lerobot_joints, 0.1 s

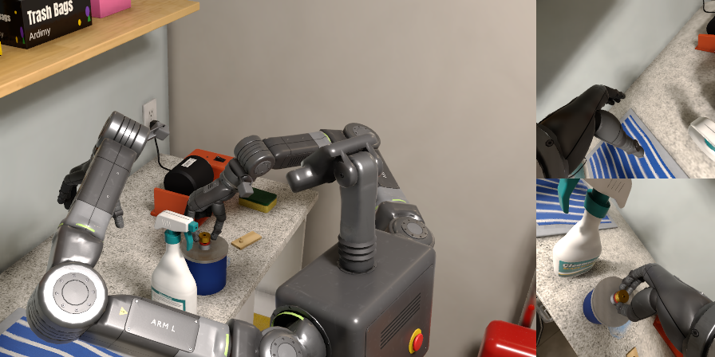R joints 112 41 -85 116 85 -69 39, 451 -57 1015, 0 -1 -100, 76 65 -1, 22, tips 15 28 125, 24 67 125, 5 65 126, -9 40 59, -21 39 53. L joints 131 44 -85 98 89 -94 54, 497 191 1170, 0 0 -100, -100 0 0, 96, tips 15 12 123, 21 -106 124, 4 -106 125, -13 -107 122, -28 -104 102. Torso joints 217. Base. Camera -387 833 1831, 53 -70 -48, -78 -62 5
{"right_j1.pos": 112.1, "right_j2.pos": 40.8, "right_j3.pos": -85.0, "right_j4.pos": 116.0, "right_j5.pos": 84.8, "right_j6.pos": -68.9, "right_j7.pos": 38.9, "right_grip.pos": 23, "right_thumb_x.pos": 14.7, "right_thumb_y.pos": 28.3, "right_thumb_z.pos": 124.5, "right_index_x.pos": 24.4, "right_index_y.pos": 66.6, "right_index_z.pos": 125.3, "right_middle_x.pos": 5.4, "right_middle_y.pos": 64.9, "right_middle_z.pos": 125.7, "right_ring_x.pos": -9.4, "right_ring_y.pos": 39.6, "right_ring_z.pos": 58.7, "right_little_x.pos": -21.4, "right_little_y.pos": 39.0, "right_little_z.pos": 53.4, "left_j1.pos": 131.2, "left_j2.pos": 44.3, "left_j3.pos": -84.8, "left_j4.pos": 98.3, "left_j5.pos": 88.8, "left_j6.pos": -93.8, "left_j7.pos": 53.9, "left_grip.pos": 100, "left_thumb_x.pos": 15.1, "left_thumb_y.pos": 12.0, "left_thumb_z.pos": 123.1, "left_index_x.pos": 21.1, "left_index_y.pos": -105.7, "left_index_z.pos": 124.2, "left_middle_x.pos": 4.0, "left_middle_y.pos": -106.2, "left_middle_z.pos": 125.3, "left_ring_x.pos": -12.5, "left_ring_y.pos": -106.9, "left_ring_z.pos": 121.5, "left_little_x.pos": -28.1, "left_little_y.pos": -104.4, "left_little_z.pos": 102.2, "t1.pos": 216.5, "forward.pos": 0.0, "left.pos": 0.0, "turn_left.pos": 0.0}

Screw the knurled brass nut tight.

{"right_j1.pos": 106.6, "right_j2.pos": 41.3, "right_j3.pos": -80.0, "right_j4.pos": 108.5, "right_j5.pos": 100.0, "right_j6.pos": -66.5, "right_j7.pos": 3.8, "right_grip.pos": 29, "right_thumb_x.pos": 14.7, "right_thumb_y.pos": 25.3, "right_thumb_z.pos": 124.5, "right_index_x.pos": 24.5, "right_index_y.pos": 70.6, "right_index_z.pos": 125.3, "right_middle_x.pos": 5.4, "right_middle_y.pos": 68.9, "right_middle_z.pos": 125.7, "right_ring_x.pos": -9.4, "right_ring_y.pos": 39.6, "right_ring_z.pos": 58.7, "right_little_x.pos": -21.2, "right_little_y.pos": 39.0, "right_little_z.pos": 53.5, "left_j1.pos": 131.3, "left_j2.pos": 44.4, "left_j3.pos": -84.8, "left_j4.pos": 98.3, "left_j5.pos": 88.8, "left_j6.pos": -93.8, "left_j7.pos": 53.9, "left_grip.pos": 100, "left_thumb_x.pos": 15.1, "left_thumb_y.pos": 12.0, "left_thumb_z.pos": 123.1, "left_index_x.pos": 21.1, "left_index_y.pos": -105.7, "left_index_z.pos": 124.2, "left_middle_x.pos": 4.0, "left_middle_y.pos": -106.2, "left_middle_z.pos": 125.3, "left_ring_x.pos": -12.5, "left_ring_y.pos": -106.9, "left_ring_z.pos": 121.5, "left_little_x.pos": -28.1, "left_little_y.pos": -104.4, "left_little_z.pos": 102.2, "t1.pos": 216.5, "forward.pos": 0.1, "left.pos": 0.0, "turn_left.pos": 0.0}
